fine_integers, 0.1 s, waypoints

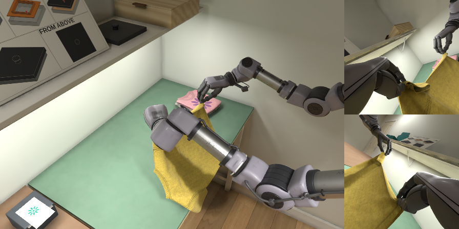R 698 -212 242, 36 38 -85, 59 62 52, 0, tips 15 46 122, 21 56 125, 5 56 125, -11 50 122, -29 52 110. L 730 87 310, 37 -38 -84, -59 60 -54, 0, tips 15 -48 121, 22 -60 125, 5 -59 125, -11 -54 122, -30 -55 109. Base. Camera 295 718 938, 41 -68 -61, -85 -52 1
69752,-21205,24241,10586,26417,7411,0,1451,4578,12186,2125,5633,12532,500,5605,12505,-1104,5024,12169,-2911,5207,10956,73035,8748,31014,-10725,26199,-7618,0,1482,-4754,12094,2158,-5989,12535,500,-5851,12454,-1139,-5413,12164,-2977,-5521,10929,0,0,0

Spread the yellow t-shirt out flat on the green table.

70748,-21196,23970,10607,26398,7386,0,1874,6692,11088,2028,4060,11893,500,4844,12139,-1118,5080,12168,-2930,5198,10957,74207,8722,30723,-10791,26171,-7442,0,1807,-6508,11171,2054,-4431,11906,500,-5285,12204,-1155,-5487,12161,-3006,-5557,10931,14,1,0
